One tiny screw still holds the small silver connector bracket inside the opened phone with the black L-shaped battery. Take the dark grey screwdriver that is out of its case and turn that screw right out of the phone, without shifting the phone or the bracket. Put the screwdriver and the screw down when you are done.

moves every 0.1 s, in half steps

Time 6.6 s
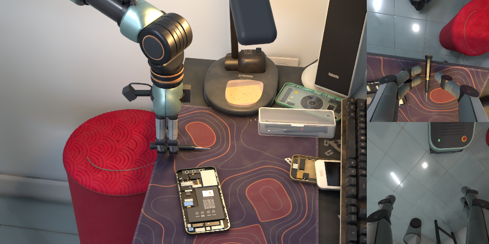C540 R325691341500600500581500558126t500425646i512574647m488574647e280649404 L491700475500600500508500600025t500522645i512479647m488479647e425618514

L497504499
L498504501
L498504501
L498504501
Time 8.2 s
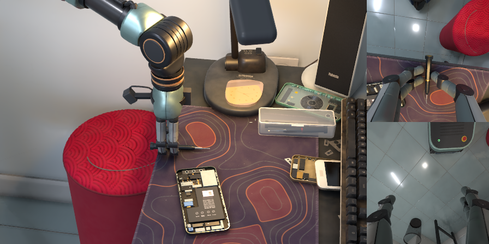C540 R325691341500600500581500558126t500425646i512574647m488574647e280649404 L491702474500600500509500600013t500515645i512485647m488485647e425619513

Lt500497499i500502499m500502499
Lt500494498i500504498m500504498
L494496501t500491496i500506497m500506497
L489496501t500492497
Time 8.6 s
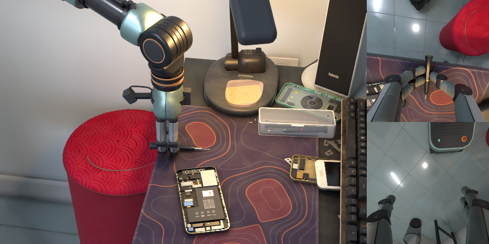C540 R325691341500600500581500558126t500425646i512574647m488574647e280649404 L490702474500600500509500600007t500512645i512487646m488487646e425619514

L485496502
L481496499
L482498501
L489498501
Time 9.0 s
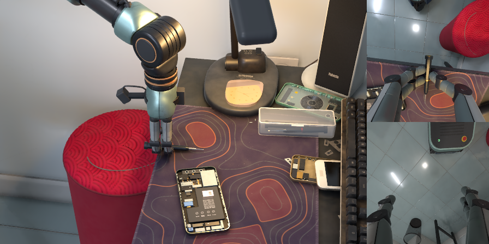C540 R325691341500600500581500558126t500425646i512574647m488574647e280649404 L488702475500600500509500600007t500511644i512488646m488488646e424618517

hold
L496496500
hold
hold
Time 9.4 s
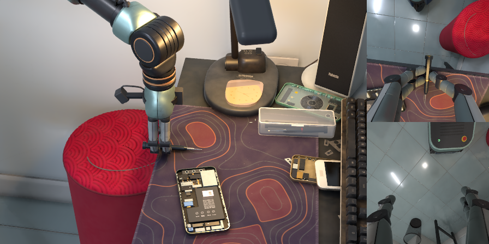C540 R325691341500600500581500558126t500425646i512574647m488574647e280649404 L487702475500600500509500600007t500511645i512488646m488488646e424618517

Lt500494498i500504499
Lt500497499i500502499m500502499
Lt500501500i500499500m500499500
Lt500502500i500498500m500498500
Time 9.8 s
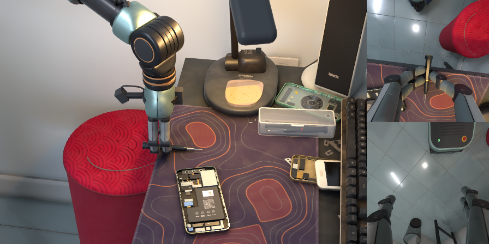C540 R325691341500600500581500558126t500425646i512574647m488574647e280649404 L487702475500600500509500600009t500512645i512487646m488487646e424618517

L498496501t500503500i500497500m500497500
Lt500504500i500496500m500496500
Lt500506500i500496500m500496500
Lt500506500i500496500m500496500
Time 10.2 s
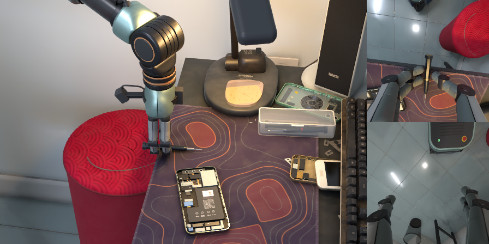C540 R325691341500600500581500558126t500425646i512574647m488574647e280649404 L487702475500600500509500600016t500516645i512483646m488483646e424618517

hold
Li500498501m500498501
hold
Lt500501501
L497496499
L497492499
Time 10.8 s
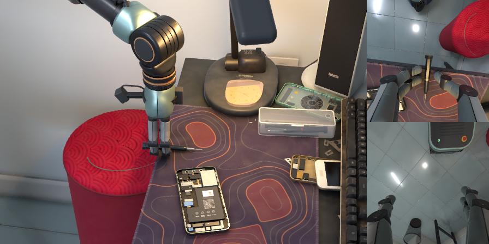C540 R325691341500600500581500558126t500425646i512574647m488574647e280649404 L487701475500600500509500600024t500521646i512480647m488480647e424618517

L498486501
L498478501
L498472501
L501474513511510496500
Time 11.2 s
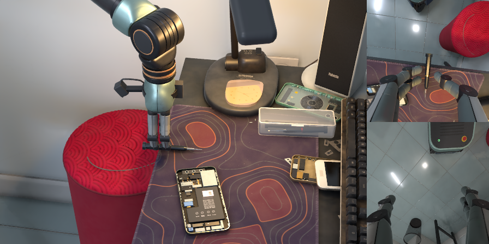C540 R325691341500600500581500558126t500425646i512574647m488574647e280649404 L487697475500600501509499600024t500521646i512480647m488480647e425615519

L506480531527522491500
L506486543544542484500
L503488551560560480500
L496492546569570480500
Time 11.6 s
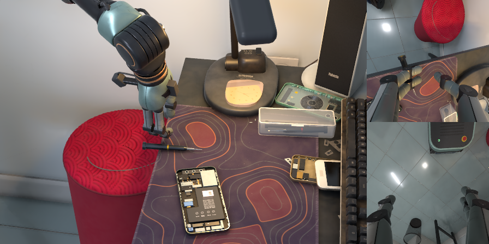C540 R326691341500600500581500558126t500425646i512574647m488574647e280649404 L489695485518593532540463584024t500521646i512480647m488480647e423618519

L487494535571572479500
L480494521569570480500
L476492514567566481500
L473488509569564480500
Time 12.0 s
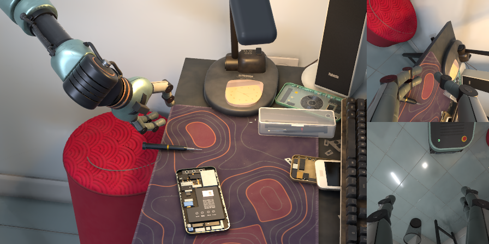C540 R325691341500600500581500558126t500425646i512574647m488574647e280649404 L486693490552566555561427530024t500521646i512480647m488480647e410631517

L469486506570560481500
L467486503573558482500
L469490499578558484500
L470496492579558485500
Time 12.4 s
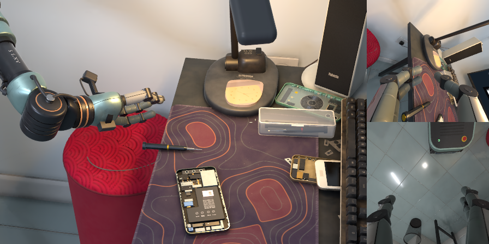C540 R325691341500600500581500558126t500425646i512574647m488574647e280649404 L481690490581529552551422463024t500521646i512480647m488480647e391640516

L468504484583560488500
L466518473583560492500
L464534465584562494500
L462546462580560496500
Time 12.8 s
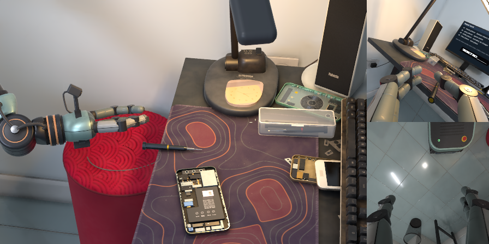C540 R325691341500600500581500558126t500425646i512574647m488574647e280649404 L474695483598502520519460410024t500521646i512480647m488480647e377643516

L464550465571552499500
L469546469557544500500
L476534477539532501500
L485522486526522501500
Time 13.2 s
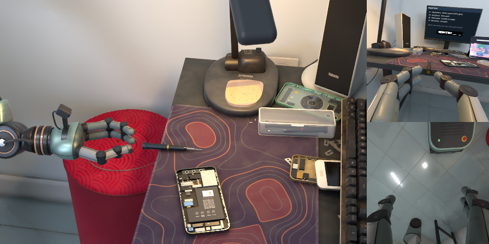C540 R325691341500600500581500558126t500425646i512574647m488574647e280649404 L468704476600500492492497400024t500521646i512480647m488480647e373643516

L501508493
L510498497
L511496499
L505498502
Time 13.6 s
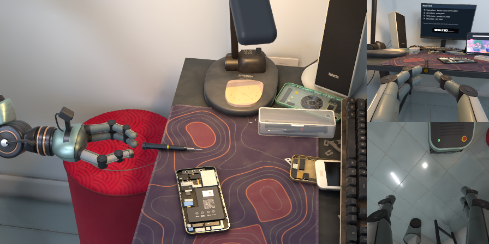C540 R325691341500600500581500558126t500425646i512574647m488574647e280649404 L470705475599500489489500401024t500521646i512480647m488480647e374643516

L503498501
hold
hold
hold
L512496500500506500500
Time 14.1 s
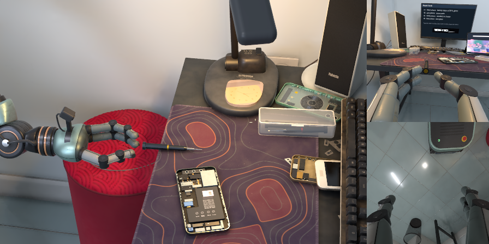C540 R325691341500600500581500558126t500425646i512574647m488574647e280649404 L470705475599500489489500401024t500521646i512480647m488480647e374643515

L524496498500510500500
L531496498
L529498498
L522498499
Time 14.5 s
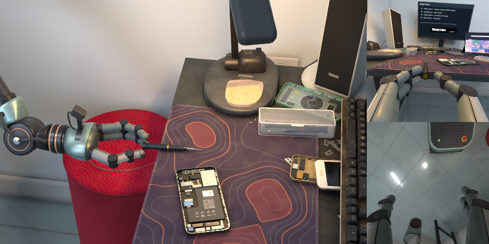C540 R325691341500600500581500558126t500425646i512574647m488574647e280649404 L476704475599500485485500401024t500521646i512480647m488480647e379643515

L515498498
L509498500
L506498499
L503498501
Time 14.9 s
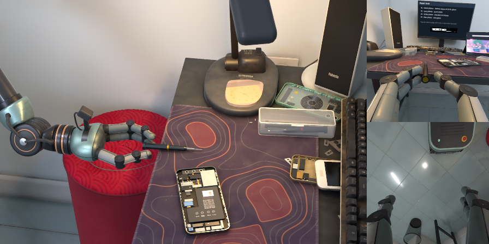C540 R325691341500600500581500558126t500425646i512574647m488574647e280649404 L479704474599500485485500401024t500521646i512480647m488480647e381643514

hold
hold
hold
Lt500494500i500506500m500506500
hold
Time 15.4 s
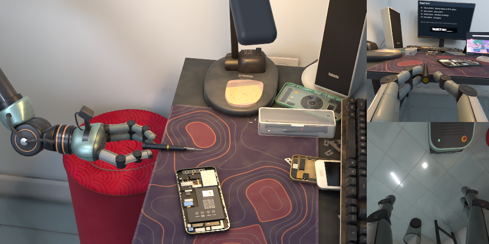C540 R325691341500600500581500558126t500425646i512574647m488574647e280649404 L479704474599500485485500401019t500519646i512482647m488482647e381643514

L499496498t500494500i500506500m500506500
Lt500494500i500506500m500506500
Lt500494500i500506500m500506500
Lt500494500i500506500m500506500
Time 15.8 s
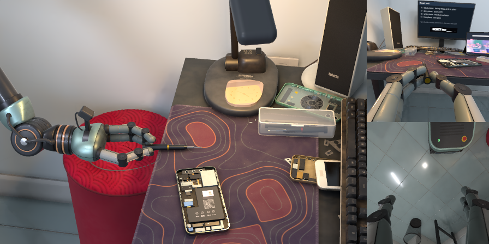C540 R325691341500600500581500558126t500425646i512574647m488574647e280649404 L479704474599500485485500401005t500512646i512489647m488489647e381643514

Lt500494500i500506500m500506500
Lt500498499i500501499m500502499
Lt500496497i500502498m500505497
Lt500493496i500504497m500508496
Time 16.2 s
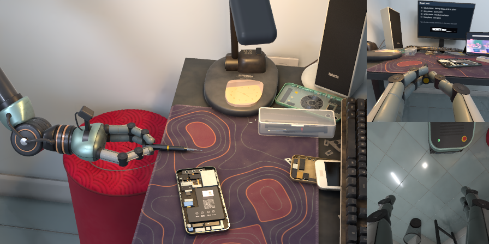C540 R325691341500600500581500558126t500425646i512574647m488574647e280649404 L479704474599500485485500401001t500509645i512493646m488490647e381643514

hold
hold
L498494501m500508497
L498488501t500496499i500499501m500507498
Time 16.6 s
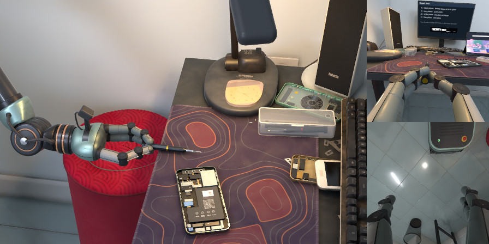C540 R325691341500600500581500558126t500425646i512574647m488574647e280649404 L479704474599500485485500401000t500508645i512495645m488490647e381643514

L498480501
L497474499497498499500m500507497
L496472489489488504500i500501500
L498468476477474508500
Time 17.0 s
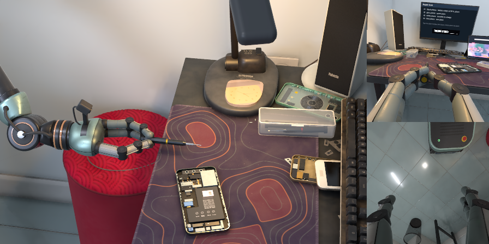C540 R325691341500600500581500558126t500425646i512574647m488574647e280649404 L479699473600502490491494401000t500508645i512494646m488493646e380642517

L502460462464462518500
L506452458455454526500
L513450458454454533500t500496498i500503499m500501500
L520452459455458539500m500501500
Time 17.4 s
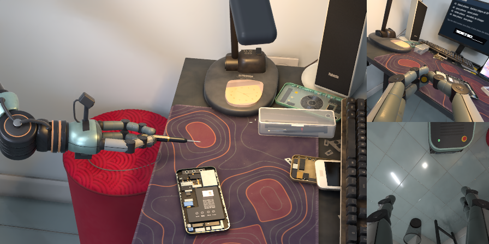C540 R325691341500600500581500558126t500425646i512574647m488574647e280649404 L481690465596523518525466409000t500507645i512494646m488495645e379644512

L527452457458464544500
L527454455460468548500
L526456453462472551500
L525456454467476555500t500496498i500504498m500502499
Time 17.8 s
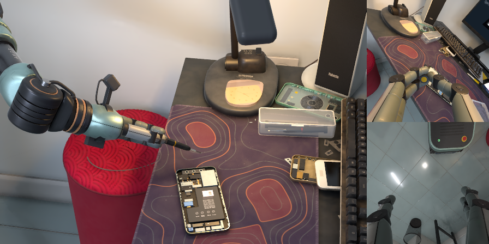C540 R325691341500600500581500558126t500425646i512574647m488574647e280649404 L486683457579555527554458427000t500506645i512494646m488495645e395642507

L521456463471480558500t500495497m500503499
L516458471474484560500i500505498
L513460481475486565500
L509460488475486565500
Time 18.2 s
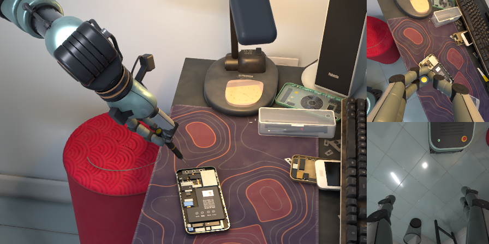C540 R325691341500600500581500558126t500425646i512574647m488574647e280649404 L489674450540590520579477444000t500506644i512494646m488496645e417631503

L507464496473486561500
L505474497471486555500t500496499i500503499m500502500
L506484499473488543500t500495498
L503492498479492528500
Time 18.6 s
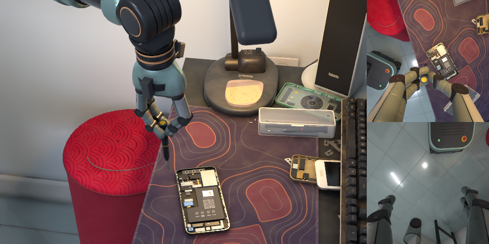C540 R326691341500600500581500558126t500425646i512574647m488574647e280649404 L490670449507600506588497453000t500507645i512494646m488495645e430619502

L500500500487496514500t500496499m500501500
L497506499i500503499
L497506499498500501500
L497504499t500496498m500502499
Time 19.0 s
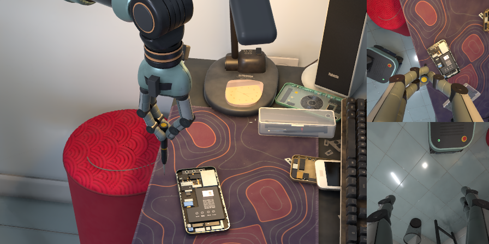C540 R325691341500600500581500558126t500425646i512574647m488574647e280649404 L491671448500600500589500455000t500506645i512494646m488495646e431618501

hold
L497500502
hold
hold
hold
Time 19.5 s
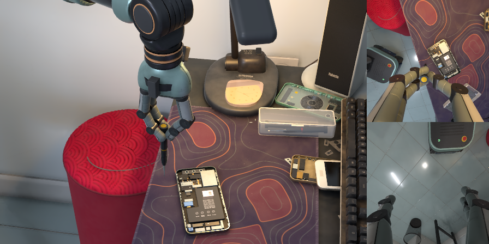C540 R325691341500600500581500558126t500425646i512574647m488574647e280649404 L491672448500600500589500454000t500506645i512494646m488495646e431618502

L505500502500498500500
L514502501500494500500
L519502501500492500500
L520502503500492500500
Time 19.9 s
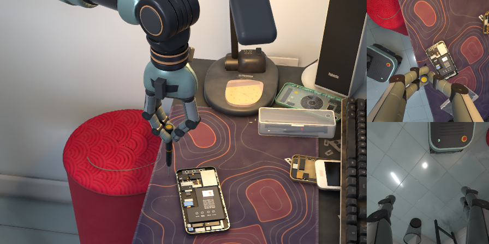C540 R325691341500600500581500558126t500425646i512574647m488574647e280649404 L493672449500600500590500457000t500506645i512494646m488495646e432618499

L520502503501494497500
L518504504501494497500
L513506502
L507510501500496500500
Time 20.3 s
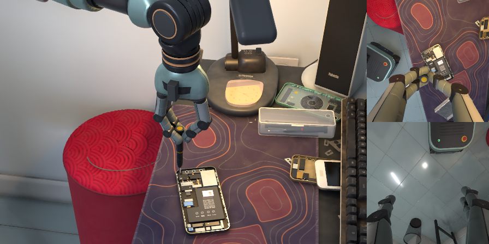C540 R325691341500600500581500558126t500425646i512574647m488574647e280649404 L498674449500600500592500461000t500506645i512494646m488495646e433618496

L503508501
L501504502
L498500501
hold
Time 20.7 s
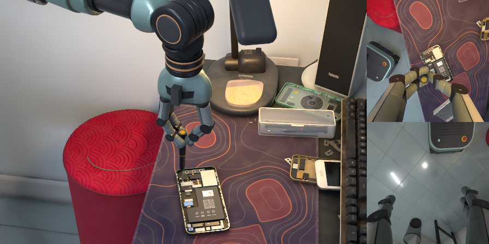C540 R325691341500600500581500558126t500425646i512574647m488574647e280649404 L499676449500600500593500462000t500506645i512494646m488495646e432618494

hold
L497498502
L498500501
L498500501
L498502501
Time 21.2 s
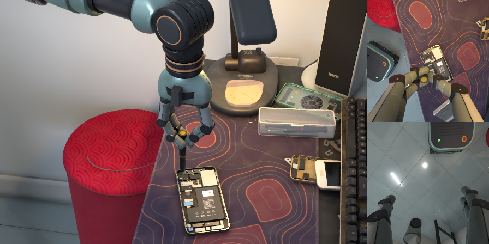C540 R325691341500600500581500558126t500425646i512574647m488574647e280649404 L499676449500600500593500462000t500506645i512494646m488495646e432618494

L497504502
L497504502
hold
hold
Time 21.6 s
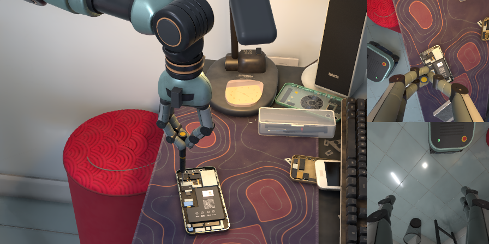C540 R325691341500600500581500558126t500425646i512574647m488574647e280649404 L499677449500600500593500462000t500506645i512494646m488495645e432619494

L497500499
hold
hold
L497500502500486500500t500494497i500505498m500503499
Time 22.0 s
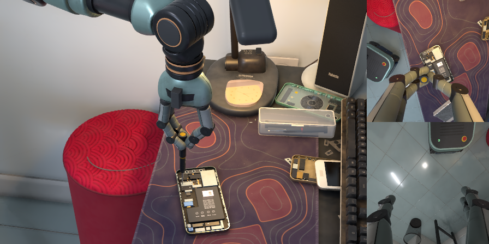C540 R325691341500600500581500558126t500425646i512574647m488574647e280649404 L499677449500600500593500462000t500506645i512494646m488495645e432619494

L497500504500462500500
L496500505500444500500
L496500505500436500500
L496500505500434500500
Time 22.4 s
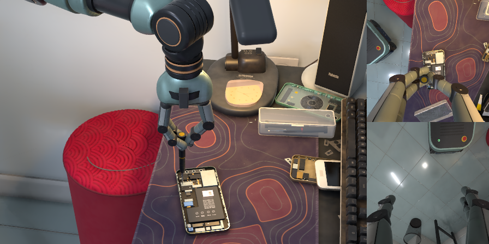C540 R325691341500600500581500558126t500425646i512574647m488574647e280649404 L498677450500600500600500502000t500506645i512494646m488495645e432619494

L496500505500436500500
L494500506500436500500
L492500507499434498500
L493498504499434498500
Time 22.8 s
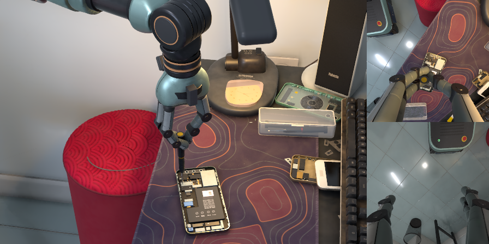C540 R325691341500600500581500558126t500425646i512574647m488574647e280649404 L498677451501600500588499547000t500506645i512494646m488495645e432619496

L495500503500434500500
L494500501500434500500
L494500501500436500500
L494500501500436500500
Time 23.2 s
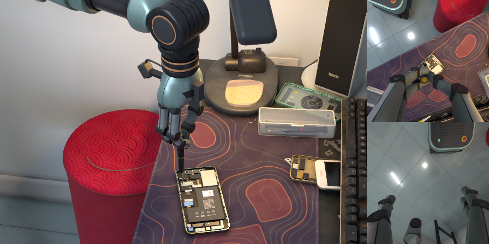C540 R325691341500600500581500558126t500425646i512574647m488574647e280649404 L497677451500600500558499582000t500506645i512494646m488495645e432619497

L493500499500436500500
L493500499500436500500
L493500499500436500500
L493500499500434500500
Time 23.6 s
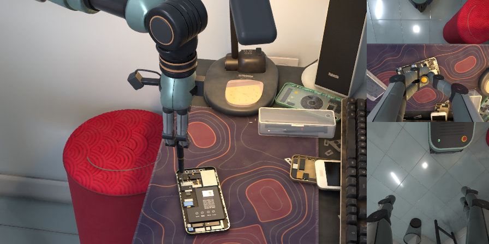C540 R325691341500600500581500558126t500425646i512574647m488574647e280649404 L496677451500600501515499599000t500506645i512494646m488495645e431619497

L491500500499434498500
L491500500499436498500
L495500498500434500500
L496500497498434501500
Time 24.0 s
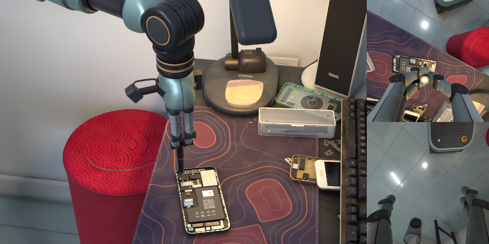C540 R325691341500600500581500558126t500425646i512574647m488574647e280649404 L495677450500600500468500595000t500506645i512494646m488495645e431619498

L496500497498436501500
L495500498500436500500
L495500496500436500500
L495500496500436500500
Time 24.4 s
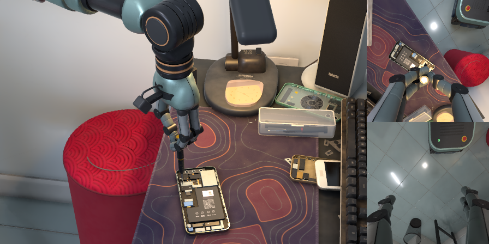C540 R325691341500600500581500558126t500425646i512574647m488574647e280649404 L495677450500600500434500575000t500506645i512494646m488495645e431619498

L497500495500434500500
L498500497500436500500
L498500497500436500500
L498500497500436500500
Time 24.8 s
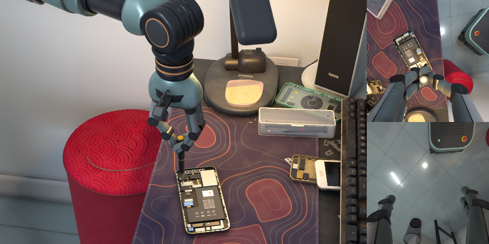C540 R325691341500600500581500558126t500425646i512574647m488574647e280649404 L495677448500600500405500531000t500506645i512494646m488495645e431620497

L498500497500436500500
L499500498500436500500
L501498497500434500500
L501500497500436500500
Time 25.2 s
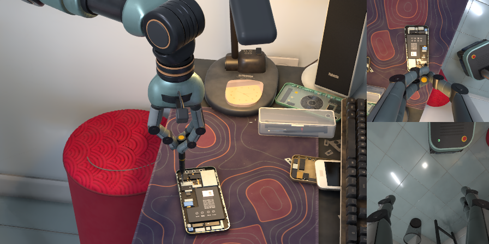C540 R325691341500600500581500558126t500425646i512574647m488574647e280649404 L495677448500600500401500486000t500506645i512494646m488495645e431620496

L501500497500436500500
L501500497500434500500
L501500497500436500500
L502500499500436500500
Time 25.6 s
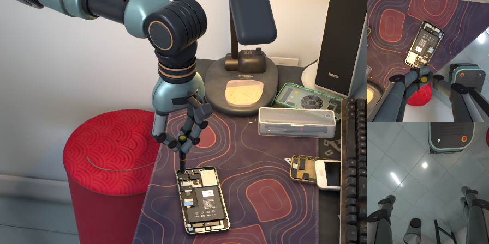C540 R325691341500600500581500558126t500425646i512574647m488574647e280649404 L496677447500600500418500443000t500506645i512494646m488495645e431620494

L500500500499436498500
L501500502499434498500
L503498501500436500500
L503500501500436500500
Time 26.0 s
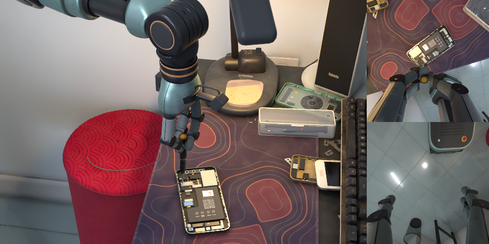C540 R325691341500600500581500558126t500425646i512574647m488574647e280649404 L497677447500600500453500412000t500506645i512494646m488495645e431620493

L503500501500436500500
L504500503500436500500
L502500503500436500500
L502500503500436500500
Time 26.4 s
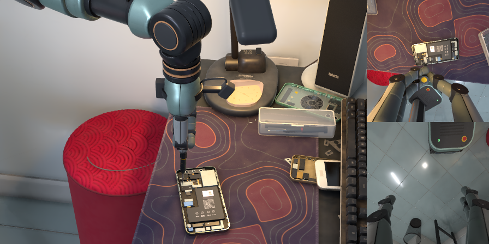C540 R325691341500600500581500558126t500425646i512574647m488574647e280649404 L497677447500600500498500400000t500506645i512495646m488496645e432619492

L502500503500436500500
L500498504499436498500
L500500504499436498500
L501500506500436500500
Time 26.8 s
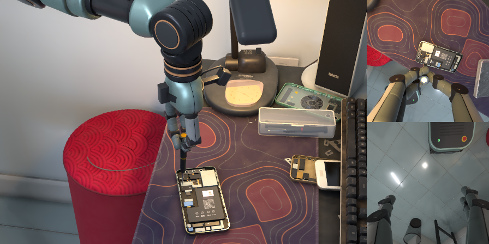C540 R325691341500600500581500558126t500425646i512574647m488574647e280649404 L498677448501600500543500410000t500506645i512494646m488496645e432619493

L500498504500436500500
L500500504500450500500
L499500503500474500500
hold
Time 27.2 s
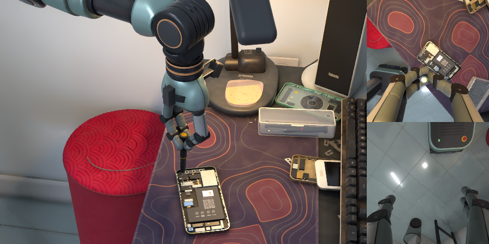C540 R325691341500600500581500558126t500425646i512574647m488574647e280649404 L499677448500600500567500426000t500506645i512494646m488496645e432619493

hold
L497494502
L497490499500510500500
L496490497500548500500t500495498i500504499
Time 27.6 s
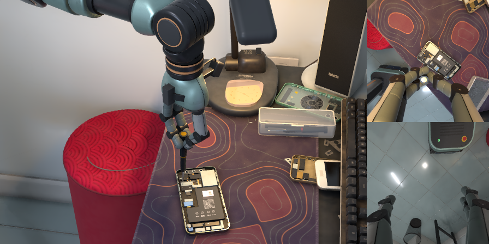C540 R326691341500600500581500558126t500425646i512574647m488574647e280649404 L499676448500600500562500422000t500506645i512494646m488495645e432619493

L494492494500590500500t500496499i500503499m500502500
L492494493500610500500
L492496493500616500500t500495498i500504498m500503499
L490496499499616498500t500494497
